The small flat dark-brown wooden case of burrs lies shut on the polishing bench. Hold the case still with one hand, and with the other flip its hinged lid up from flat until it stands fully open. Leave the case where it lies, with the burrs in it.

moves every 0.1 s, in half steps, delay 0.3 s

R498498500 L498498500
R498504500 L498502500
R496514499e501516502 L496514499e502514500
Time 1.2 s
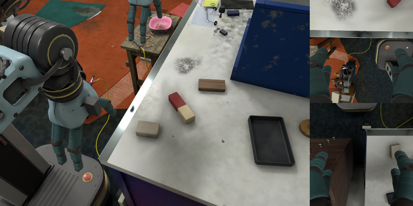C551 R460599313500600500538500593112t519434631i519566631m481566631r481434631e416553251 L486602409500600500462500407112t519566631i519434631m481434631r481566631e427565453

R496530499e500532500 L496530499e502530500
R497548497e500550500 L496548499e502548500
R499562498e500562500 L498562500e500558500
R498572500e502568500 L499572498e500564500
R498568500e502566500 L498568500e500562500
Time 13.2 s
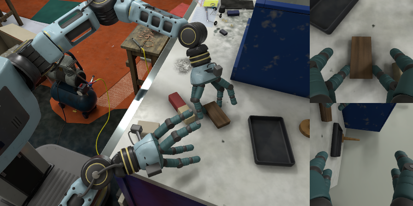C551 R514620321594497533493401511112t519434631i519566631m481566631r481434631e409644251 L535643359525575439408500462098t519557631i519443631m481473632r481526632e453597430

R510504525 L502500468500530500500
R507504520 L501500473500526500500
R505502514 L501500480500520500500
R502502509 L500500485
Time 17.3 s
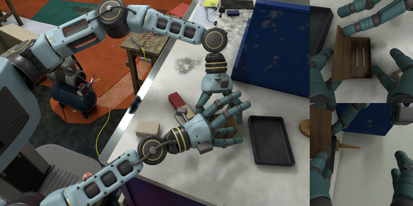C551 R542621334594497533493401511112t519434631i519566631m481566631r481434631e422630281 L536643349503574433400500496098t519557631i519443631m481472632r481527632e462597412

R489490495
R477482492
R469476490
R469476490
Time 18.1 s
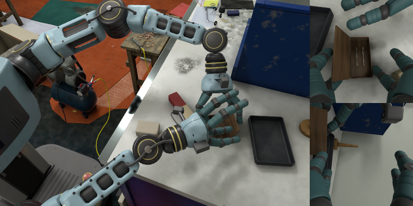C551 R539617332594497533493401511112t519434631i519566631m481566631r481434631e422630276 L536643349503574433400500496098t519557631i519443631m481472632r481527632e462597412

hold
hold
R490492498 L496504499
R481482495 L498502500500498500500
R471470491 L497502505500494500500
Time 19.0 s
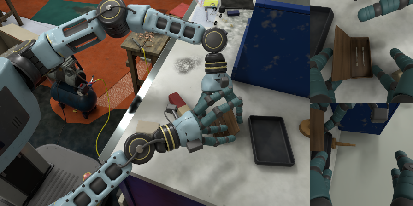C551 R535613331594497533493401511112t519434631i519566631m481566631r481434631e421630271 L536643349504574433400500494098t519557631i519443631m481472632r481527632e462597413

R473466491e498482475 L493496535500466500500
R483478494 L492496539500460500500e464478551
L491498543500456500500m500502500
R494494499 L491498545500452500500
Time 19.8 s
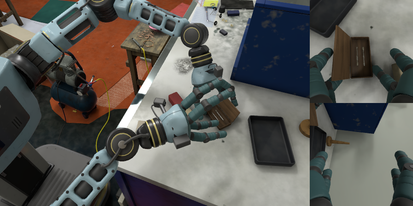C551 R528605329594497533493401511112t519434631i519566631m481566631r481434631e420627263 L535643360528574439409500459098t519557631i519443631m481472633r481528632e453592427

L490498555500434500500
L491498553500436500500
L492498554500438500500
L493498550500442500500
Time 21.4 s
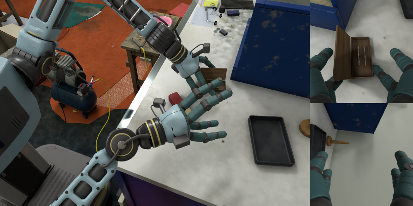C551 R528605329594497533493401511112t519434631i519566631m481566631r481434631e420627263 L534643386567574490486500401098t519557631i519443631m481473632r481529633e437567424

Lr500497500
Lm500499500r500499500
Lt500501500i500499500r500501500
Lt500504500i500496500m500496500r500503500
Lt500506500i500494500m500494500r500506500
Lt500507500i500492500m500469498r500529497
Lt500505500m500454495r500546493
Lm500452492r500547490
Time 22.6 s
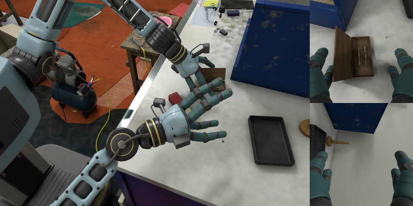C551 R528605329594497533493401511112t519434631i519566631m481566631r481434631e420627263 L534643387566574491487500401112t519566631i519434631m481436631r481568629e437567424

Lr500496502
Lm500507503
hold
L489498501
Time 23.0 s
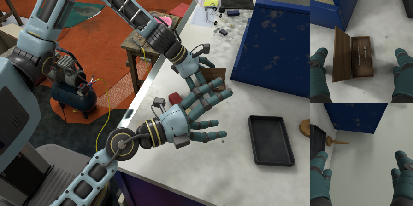C551 R528605329594497533493401511112t519434631i519566631m481566631r481434631e420627263 L534643387566574491487500401112t519566631i519434631m481427628r481569630e437567424

L479496501e490504516
L466494504e482510530
L455490505e474516545
L447484507e464520553
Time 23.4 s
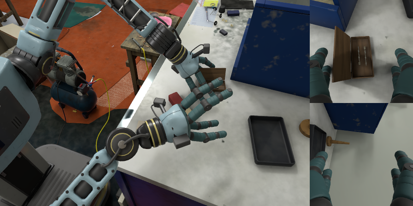C551 R528605329594497533493401511112t519434631i519566631m481566631r481434631e420627263 L533643387566574491486500401112t519566631i519434631m481433631r481567631e437567424

L438476507e456524559
L439464505e452524558
L441452506e449514545
L454446503e455504530
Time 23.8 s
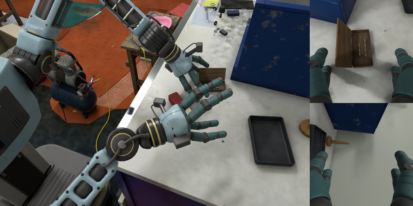C551 R528605329594497533493401511112t519434631i519566631m481566631r481434631e420627263 L528642388567574491486500401112t519566631i519434631m481434631r481566631e432568430

L467444502
L479450501
L487458501
L494472500
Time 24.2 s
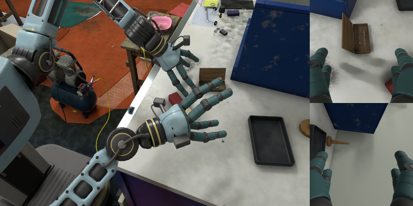C551 R528605329594497533493401511112t519434631i519566631m481566631r481434631e420627263 L519636389567574491486500401112t519566631i519434631m481434631r481566631e424571438

hold
hold
hold
hold
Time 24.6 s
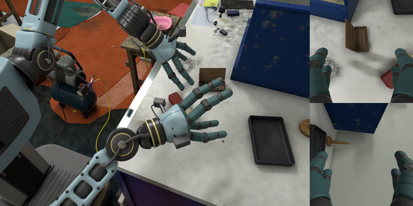C551 R528605329594497533493401511112t519434631i519566631m481566631r481434631e420627263 L516629389567574491486500401112t519566631i519434631m481434631r481566631e420570439

hold
hold
hold
hold
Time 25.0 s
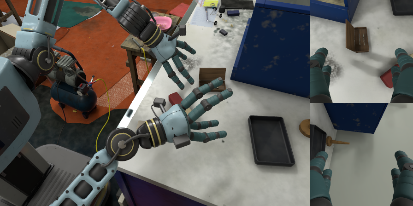C551 R528605329594497533493401511112t519434631i519566631m481566631r481434631e420627263 L516629389566574491486500401112t519566631i519434631m481434631r481566631e420570439

hold
hold
hold
hold
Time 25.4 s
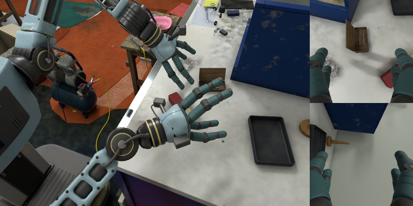C551 R528605329594497533493401511112t519434631i519566631m481566631r481434631e420627263 L516629389566574491486500401112t519566631i519434631m481434631r481566631e420570439

done
